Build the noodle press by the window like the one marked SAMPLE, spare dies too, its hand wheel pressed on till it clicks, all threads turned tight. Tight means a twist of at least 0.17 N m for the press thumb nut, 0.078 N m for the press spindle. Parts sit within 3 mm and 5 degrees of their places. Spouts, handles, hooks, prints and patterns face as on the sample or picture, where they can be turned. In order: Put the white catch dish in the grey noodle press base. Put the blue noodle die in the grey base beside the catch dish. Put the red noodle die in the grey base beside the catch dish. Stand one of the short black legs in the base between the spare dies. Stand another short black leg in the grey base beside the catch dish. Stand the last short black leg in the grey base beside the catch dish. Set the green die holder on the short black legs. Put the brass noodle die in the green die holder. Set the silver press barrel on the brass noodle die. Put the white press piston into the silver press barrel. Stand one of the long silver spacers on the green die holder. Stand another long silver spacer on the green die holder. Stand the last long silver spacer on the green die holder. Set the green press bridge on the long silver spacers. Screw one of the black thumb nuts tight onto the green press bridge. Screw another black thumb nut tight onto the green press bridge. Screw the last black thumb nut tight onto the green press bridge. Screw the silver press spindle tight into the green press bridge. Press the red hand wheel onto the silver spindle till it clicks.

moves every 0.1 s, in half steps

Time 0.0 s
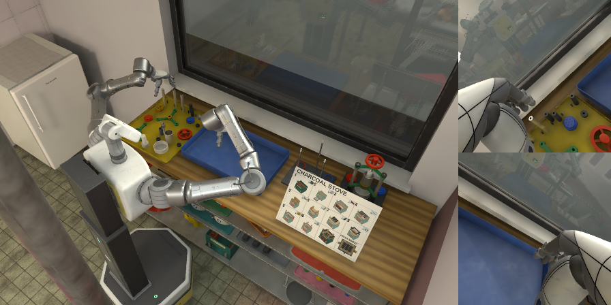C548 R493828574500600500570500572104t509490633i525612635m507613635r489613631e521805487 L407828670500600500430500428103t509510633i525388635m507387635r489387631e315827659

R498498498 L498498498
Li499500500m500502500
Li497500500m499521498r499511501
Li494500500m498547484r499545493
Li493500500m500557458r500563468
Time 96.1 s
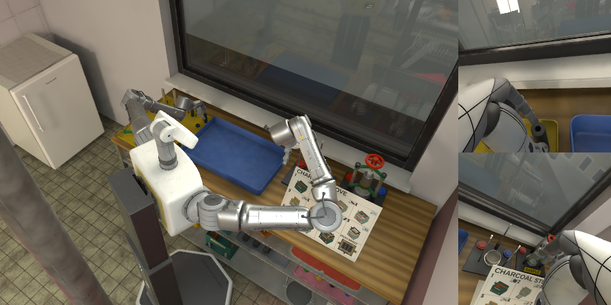C548 R565789510500600500581500558104t509490633i525612635m506613635r489613631e577765418 L458893688539592495486500401015t515471634i517427636m507453580r489456571e375803615

Lt501496500i500506500
Lt501496500i500506500
L500498498t501496500i500506500
Lt500500499i500502500
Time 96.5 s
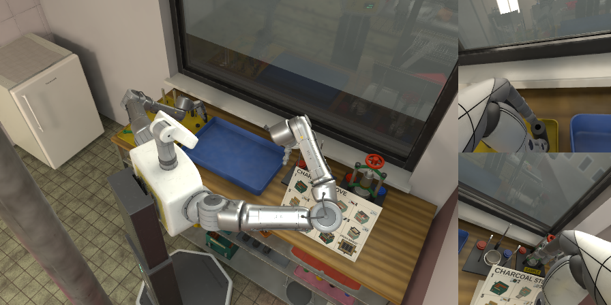C548 R565789510500600500581500558104t509490633i525612635m506613635r489613631e577765418 L458893688539592495486500401009t516467634i517432636m507453580r489456571e375804615

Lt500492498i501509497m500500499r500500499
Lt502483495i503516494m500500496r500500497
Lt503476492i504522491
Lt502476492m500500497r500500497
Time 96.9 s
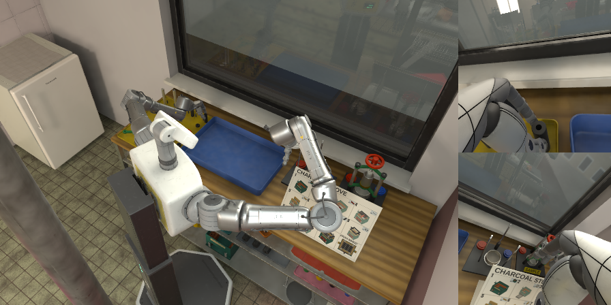C548 R565789510500600500581500558104t509490633i525612635m506613635r489613631e577765419 L458893688539592495486500401006t516466634i518435635m507453577r489456569e375804615

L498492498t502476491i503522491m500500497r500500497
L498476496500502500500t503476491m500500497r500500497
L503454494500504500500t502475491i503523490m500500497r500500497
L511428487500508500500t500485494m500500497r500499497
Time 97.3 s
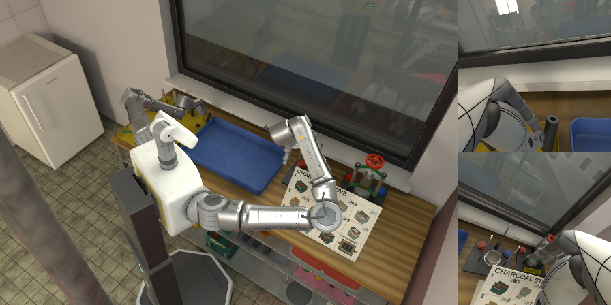C548 R565789510500600500581500558104t509490633i525612635m506613635r489613631e577765418 L458889688539592494485500401000t518456631i519445632m507452573r489456565e375800616

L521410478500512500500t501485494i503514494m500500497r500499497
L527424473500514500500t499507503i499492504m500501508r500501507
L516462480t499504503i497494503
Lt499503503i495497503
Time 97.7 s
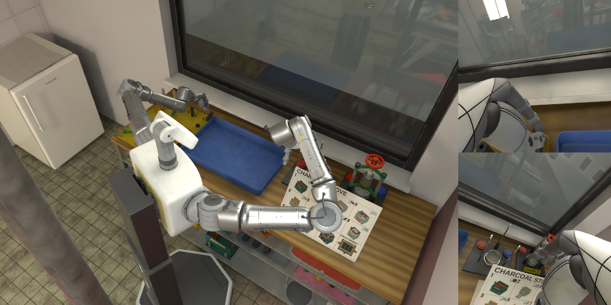C548 R565789510500600500582500558104t509490633i525612635m506613635r489613631e577765418 L462875684538592492477501403000t517459633i519440635m507454579r489457569e373788617

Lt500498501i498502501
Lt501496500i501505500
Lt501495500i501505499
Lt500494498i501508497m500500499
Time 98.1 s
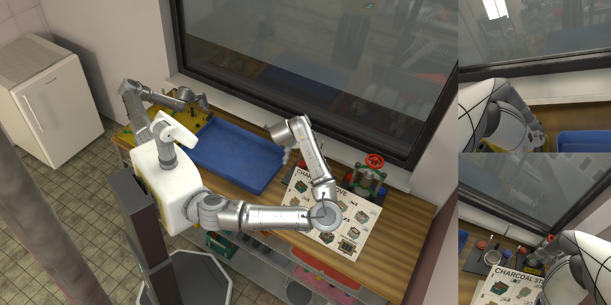C548 R565789510500600500581500558104t509490633i525612635m506613635r489613631e577765419 L462875684538592491477500403000t517457635i518443636m507453580r489457571e373788617

L496496496500498500500t501492497i502510496r500500499
L484496498498492504500t500497498i501504498
L470494499495486506500t499503500i499495500r500499500
L458492499495478510500t499507500i498491500m500500501r500500501
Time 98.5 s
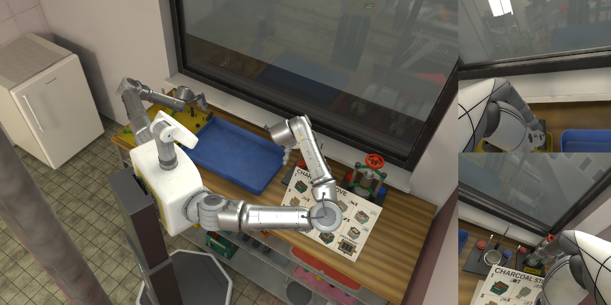C548 R565789510500600500581500558104t509490633i525612635m506613635r489613631e577765418 L459875684537593492483498402000t517457634i518443635m507453580r489457570e373786616

L452492499493470511500
L452490501491466513500
L454492499490466515500
L456492499490466515500
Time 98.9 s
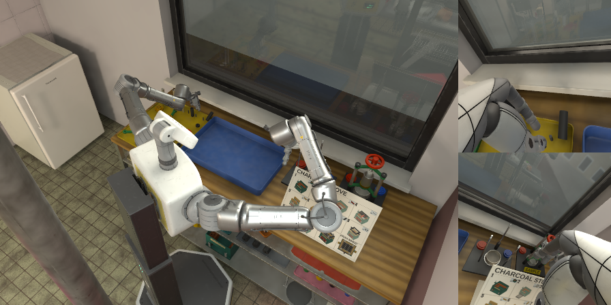C548 R565789510500600500581500558104t509490633i525612635m506613635r489613631e577765418 L449874685530595494506492401002t516463634i517436635m507453581r489457571e371781616

L458492499490466515500t499503500i499497500
L460492500490466515500t499507500i499493500
L462492500490466515500t498509500i499490500
L462492500490466515500t499509500i500490500
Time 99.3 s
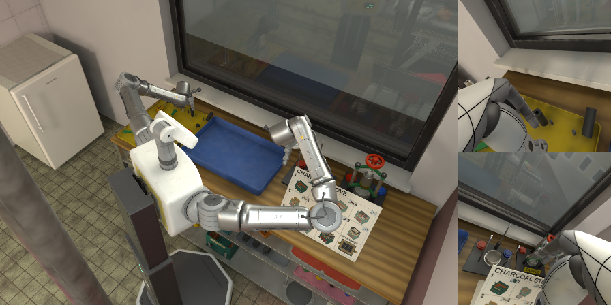C548 R565789510500600500581500558104t509490633i525612635m506613635r489613631e577765419 L440873686522597494532487406011t515469634i516430635m507453581r489457571e372779616

L464492500490466515500
L464494500488466515500
L464494500488466515500
L464494500490466515500
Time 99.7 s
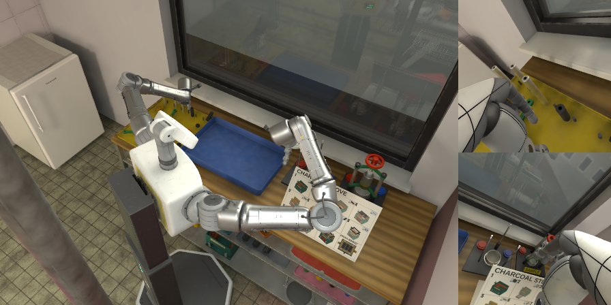C548 R565789510500600500581500558104t509490633i525612635m506613635r489613631e577765419 L431872686514599490555484418020t514475634i517423635m507453581r489457571e375780617

L464492502490466515500
L464492502490466515500
L464494502490466515500
L462494502490466515500e531512513
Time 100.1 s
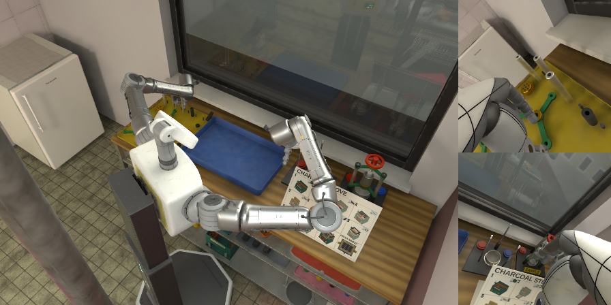C548 R565789510500600500581500558104t509490633i525612635m506613635r489613631e577765418 L423871687507599486575486436020t514475634i517423635m507453581r489457571e379782619

L462494500490466515500
L460492502490464515500
L456494501490466515500
L454492501490466515500
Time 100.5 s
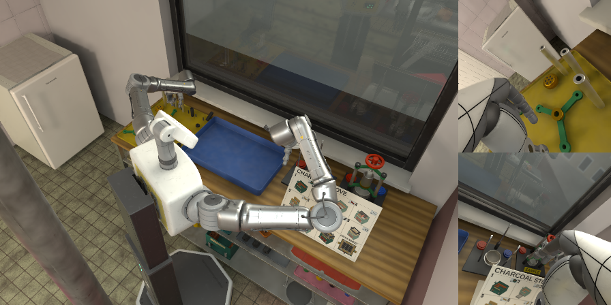C548 R565789510500600500582500558104t509490633i525612635m506613635r489613631e577764418 L415870687502598481589490455020t514475634i517423635m507453581r489457571e384785621

L454492501490466515500
L451492503491468513500
L451494503493472513500
L460494502495478510500
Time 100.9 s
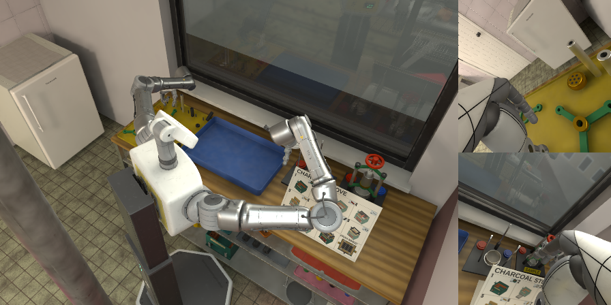C548 R565789510500600500581500558104t509490633i525612635m506613635r489613631e577764418 L404869688497596473598497481020t514475634i517423635m507453581r489457571e389789622

L472494499497486506500
L486494496498494504500
hold
hold
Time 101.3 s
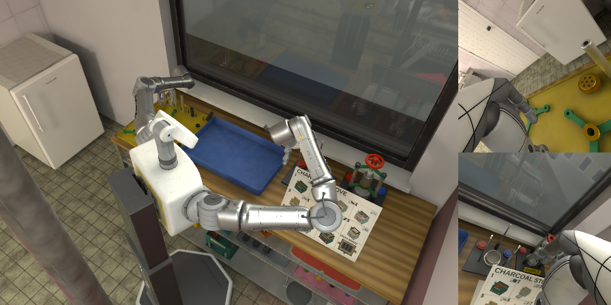C548 R565789510500600500581500558104t509490633i525612635m506613635r489613631e577764418 L400869688497596471599500487020t514475634i517423635m507453581r489457571e391790623

hold
L498498498 B499501498
B497505489
B493512475
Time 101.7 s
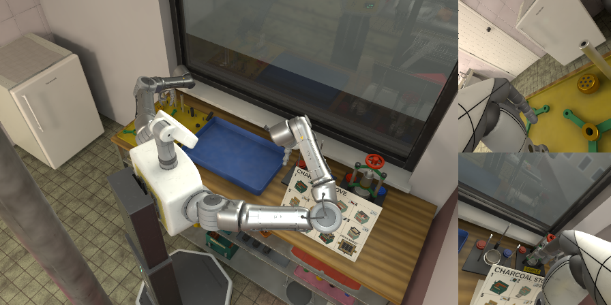C548 R565789509500600500582500557104t509490633i525612635m506613635r489613631e575764417 L402869689496596471599500486020t514475634i517423635m507453581r489457571e392790623

B488520459
B484526446
B482530436
B481533430
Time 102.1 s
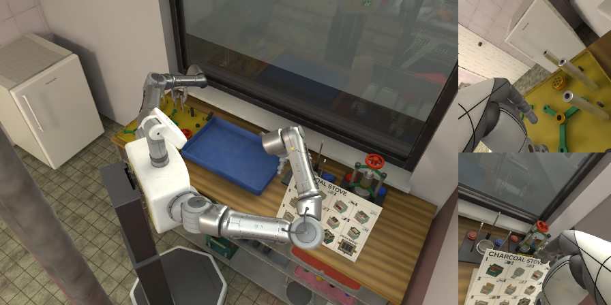C548 R558789493500600500590500544104t509490633i525612635m506613635r489613631e555764401 L424869696492596472596500472020t514475634i517423635m507453581r489457571e404790632

B481534428
B481533431
B483530438
B486524448
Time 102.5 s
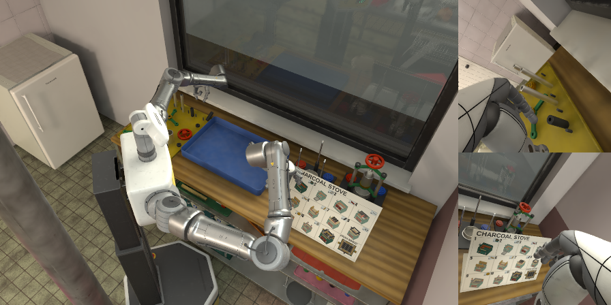C548 R546789475500600500597500525104t509490633i525612635m506613635r489613631e525764385 L456869700486596474588500453020t514475634i517423635m507453581r489457571e424790641

B490517462
B494510478
hold
hold
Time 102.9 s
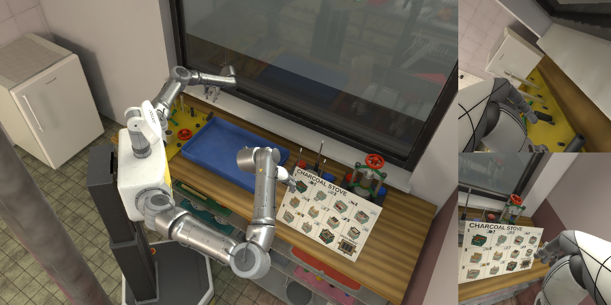C548 R541789468500600500598500518104t509490633i525612635m506613635r489613631e513765380 L468869700484596475584500446020t514475634i517423635m507453581r489457571e432790644

hold
hold
hold
hold
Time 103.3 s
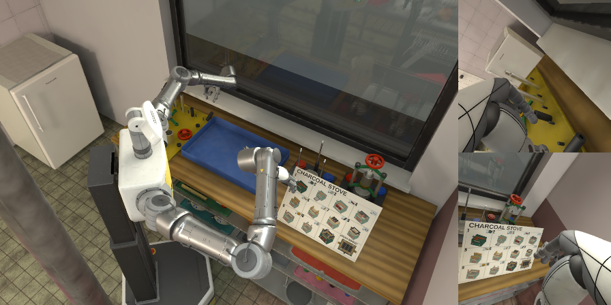C548 R542789468500600500598500518104t509490633i525612635m506613635r489613631e514764380 L468869700484596475584500446020t514475634i517423635m507453581r489457571e432790644

hold
hold
hold
L498510498
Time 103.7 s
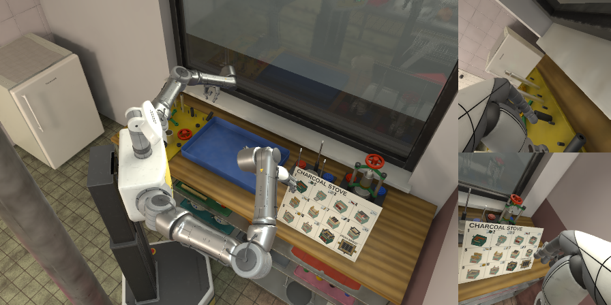C548 R542789469500600500598500518104t509490633i525612635m506613635r489613631e514764380 L468869700484596475584500446020t514475634i517423635m507453581r489457571e431790644

L496528498
L496550496
L498562496
L498568496
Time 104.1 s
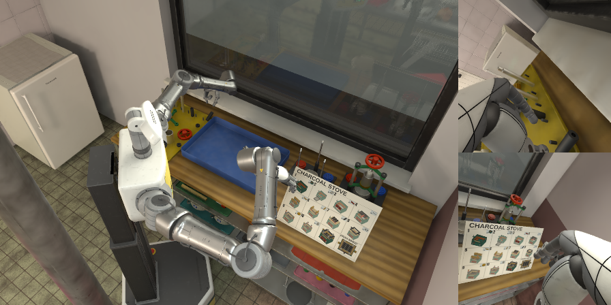C548 R541789469500600500598500518104t509490633i525612635m506613635r489613631e514764380 L467879700484595475584500446020t514475634i517423635m507453581r489457571e434797643

L496564498502498500500
L496548498
L496530496
L496512496
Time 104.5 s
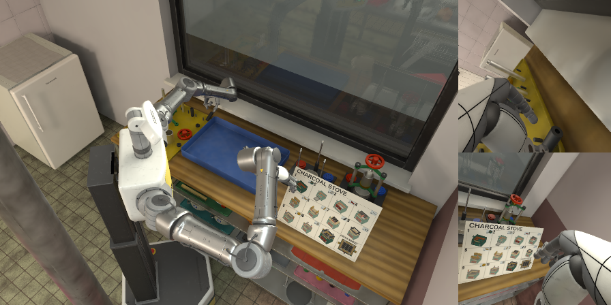C548 R542789469500600500598500518104t509490633i525612635m506613635r489613631e514764380 L467890700484596475585500447020t514475634i517423635m507453581r489457571e438805640

hold
L498498498
hold
hold
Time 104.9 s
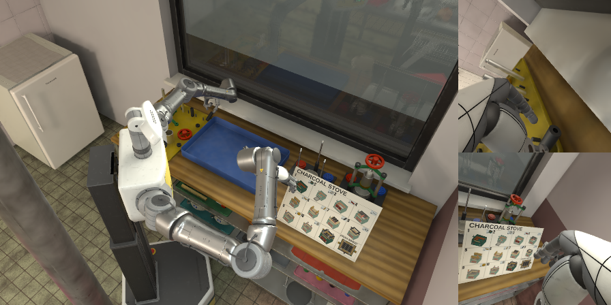C548 R541789469500600500598500518104t509490633i525612635m506613635r489613631e514764380 L467891699484596475585500447020t514475634i517423635m507453581r489457571e438805640

L496512498500502498500
L494526495
L494530495e511530493
L498526498t500498500
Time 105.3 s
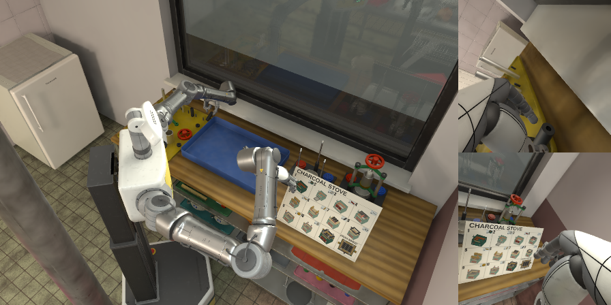C548 R541789469500600500598500518104t509490633i525612635m506613635r489613631e514765381 L467896699485596475585500447020t514475634i517423635m507453581r489457571e439808639

L498518498t501495500i500503500
L498506496
L496502496t501496500i500504500
Lt500497500i499504500
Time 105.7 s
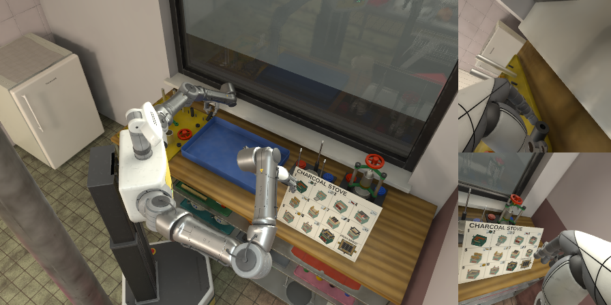C548 R542789469500600500598500518104t509490633i525612635m506613635r489613631e514765381 L467898699485596475584500447014t515470634i517426635m507453580r489457571e440811638

Lt500497500
L498496498i500504500
Lt500497500i500504500
Lt500497500i500504500
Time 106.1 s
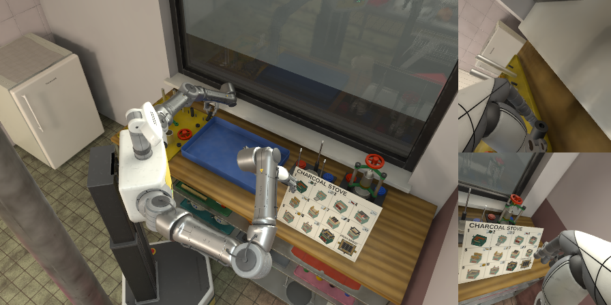C548 R542789469500600500598500518104t509490633i525612635m506613635r489613631e514765381 L467898699485596475585500447008t516467634i516431635m507453580r489457571e440811638

Lt500497500i500504500
Lt500497499i501505499m500500499
Lt501488496i502513496m500500497r500499497
Lt502479492i504521492m500500496r500500497
Lt502477492i504522492r500500497
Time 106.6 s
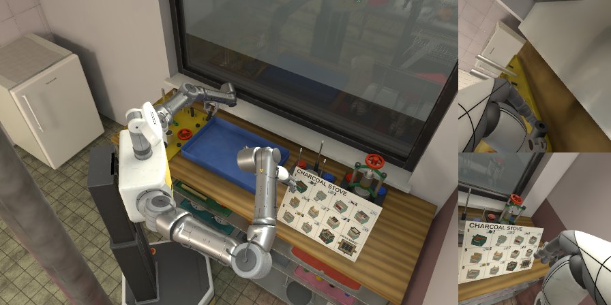C548 R541789469500600500598500518104t509490633i525612635m506613635r489613631e514765381 L467898699485596475584500447005t516465634i517433635m507453578r489456569e440811638

Lt502477492i504522491m500500497r500500497
L498494496t502478492m500500497r500500497
L498492496t502478492m500500497r500500497
L498490498t502478492m500500497r500499497
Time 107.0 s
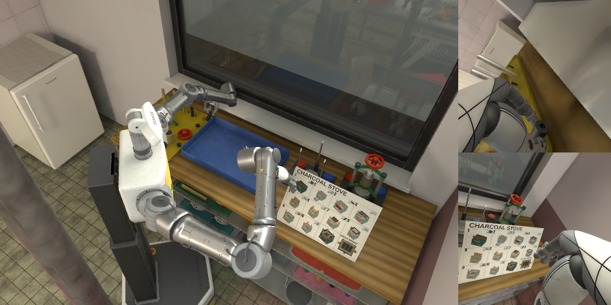C548 R542789469500600500598500518104t509490633i525612635m506613635r489613631e514765381 L467898699485596475584500446005t516465634i519433635m507453574r489456565e440811638

L496488498t502477492m500500497r500499497
L498482498t503477492m500500497r500499497
L498480498t503477492i501521492m500500497
L498486498t503477492m500499497r500499498
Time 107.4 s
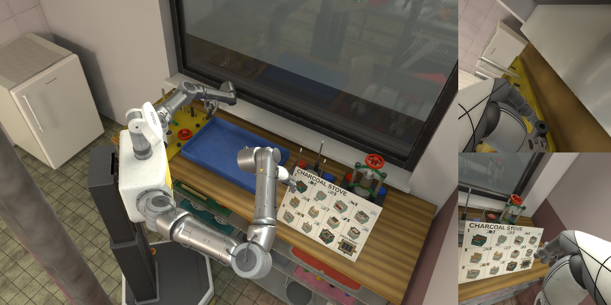C548 R541789469500600500598500518104t509490633i525612635m506613635r489613631e514765381 L467895699485596475585500447005t516465634i518434635m507453570r489455562e438809639

Lt503477492
L498496496t503477492m500499499r500498499
Lt503477492m500499499
Lt503478492
L498494498t503478492
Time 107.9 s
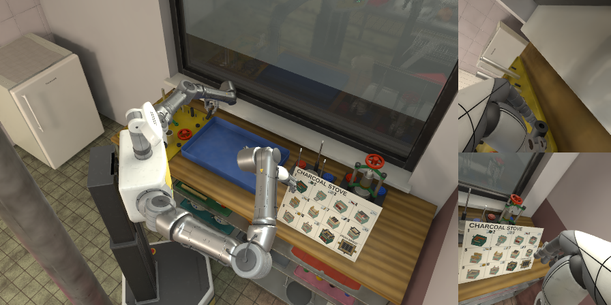C548 R542789469500600500598500518104t509490633i525612635m506613635r489613631e514765381 L467895699485596475584500447006t516465634i517433635m507451567r489453560e438808639

L498476496500506496500t503477492
L501452494499510492500t503477492
L506424487498518486500t503477492
L517408476496524481500t503478492
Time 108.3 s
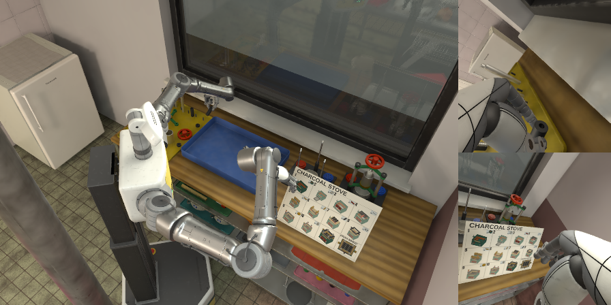C548 R542789469500600500598500518104t509490633i525612635m506613635r489613631e514765381 L468884698489596476578493438006t516465634i517433635m507451567r489453560e430799643

L530408463496528477500t503478492
L541420454497530475500t503478492
L550438447495532475500t503477492
L554452446494532477500t503477492
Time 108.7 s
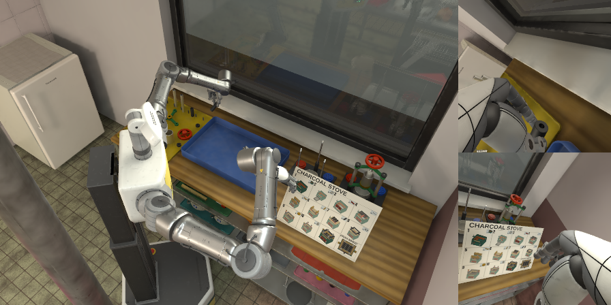C548 R541789468500600500598500518104t509490633i525612635m506613635r489613631e514765381 L478869688500597475561480423006t516465634i517433635m507451567r489453560e418783646

L554462444494530477500t503478492
L552466445495530475500t503478492
L550468447495532475500t503478492
L550468447497532475500t503477492
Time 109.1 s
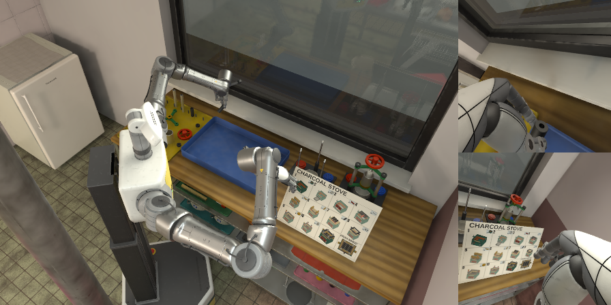C548 R541789469500600500598500518104t509490633i525612635m506613635r489613631e514765381 L489863677509595471538470412006t516465634i517433635m507451567r489453560e413776646

L550468447497532475500t503477492
L550470449495530475500t503478492
L550472451495530475500t503478492e494480497
L547472453497532475500t503478492
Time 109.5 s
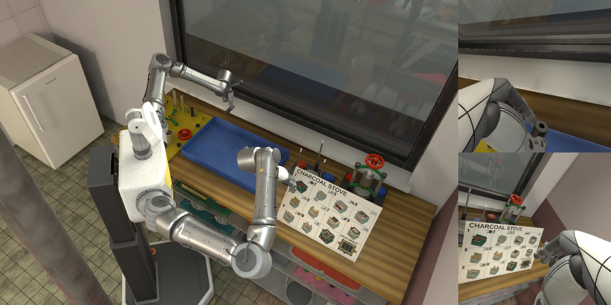C548 R542789469500600500598500518104t509490633i525612635m506613635r489613631e514765381 L501857667518592466511463408006t516465634i517433635m507451567r489453560e410771645

L547472453497532475500t503478492
L546474451495532475500t503478492
L547472453495530473500t503477492
L547472453497530474500t503477492
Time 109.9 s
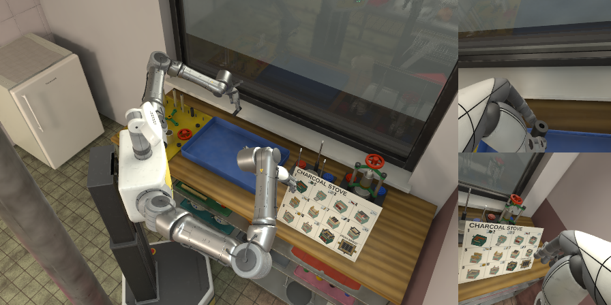C548 R541789469500600500598500518104t509490633i525612635m506613635r489613631e514765381 L511851657526587458484461409006t516465634i517433635m507451567r489453560e408769644

L547472453497532475500t503478492
L547472453497532475500t503478492
L549472455497530475500t503478492
L549472453497530475500t503478492
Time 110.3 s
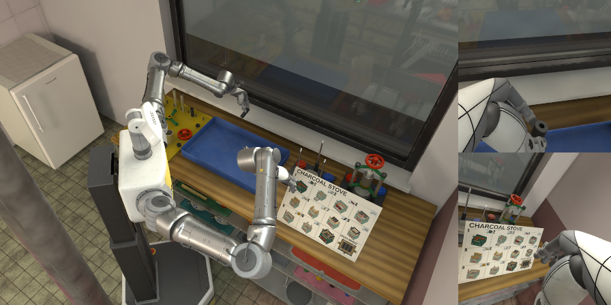C548 R542789469500600500598500518104t509490633i525612635m506613635r489613631e514765381 L522846647529582450457465417006t516465634i517433635m507451567r489453560e409769645

L549472453495530475500t503478492
L550472451495532475500t503477492
L550472451497532475500t503477492
L552470449497530475500t503478492
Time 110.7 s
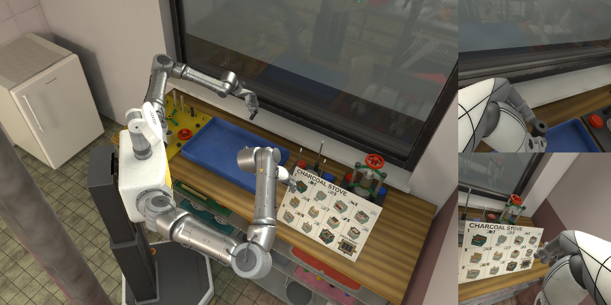C548 R541789469500600500598500518104t509490633i525612635m506613635r489613631e514765381 L533840636530575441434472431006t516465634i517433635m507451567r489453560e412773645

L552470447497530475500t503478492
L554470448497530475500t503478492
L556468446497530475500t503477492
L561468442497530475500t503477492
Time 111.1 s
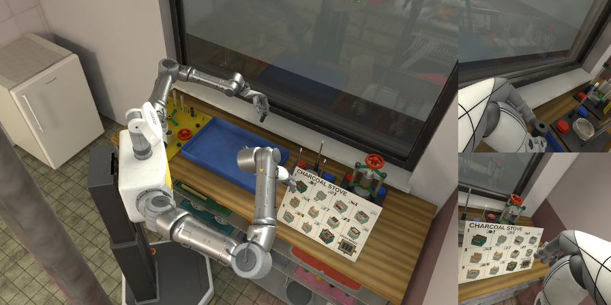C548 R541789469500600500598500518104t509490633i525612635m506613635r489613631e514765381 L543835627529569433418482446006t516465634i517433635m507451567r489453560e419780646

L563466439497530475500t503478492e561542497
L565464437496530477500t503478492
L567460435498530478500t503477492
L565462437498526480500t503477492
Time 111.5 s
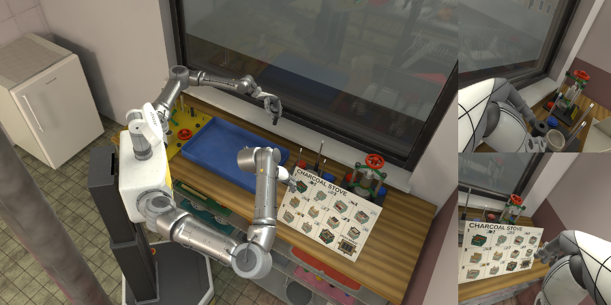C548 R542789469500600500598500518104t509490633i525612635m506613635r489613631e514765381 L559827612523562425405497469006t516465634i517433635m507451567r489453560e432789644

L552470447498520484500t503477492
L534480464499512490500t503478492
L514488481501506494500t503478492
L501494492t503477492
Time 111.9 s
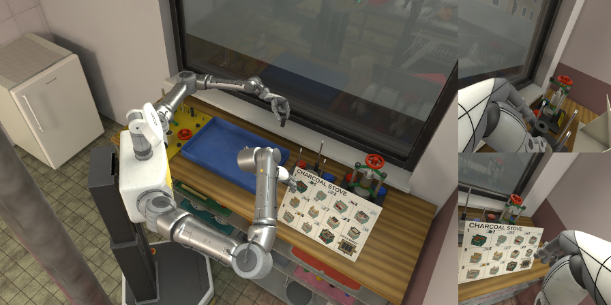C548 R542789468500600500598500518104t509490633i525612635m506613635r489613631e514765381 L566823605520560423403503477006t516465634i517433635m507451567r489453560e441795641

Lt503477492
Lt503477492
Lt503477492
Lt503477492
L498500498t503477492
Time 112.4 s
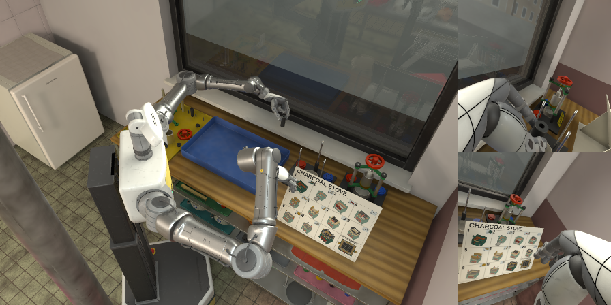C548 R542789468500600500598500518104t509490633i525612635m506613635r489613631e514765381 L565823605521560423403503476006t516465634i517433635m507451567r489453560e441795641

L498500498t503477492
Lt503477492
Lt503477492
Lt503477492
Lt503477492
Lt503477492 B501497501
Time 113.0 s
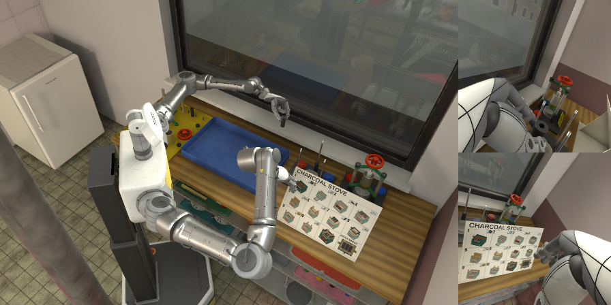C548 R542789469500600500598500518104t509490633i525612635m506613635r489613631e514765381 L566824605521560423403503476006t516465634i517433635m507451567r489453560e441795641

Lt503477492 B504488503
Lt503477492 B509475506
Lt503477491 B513463509
Lt503477491 B517453511
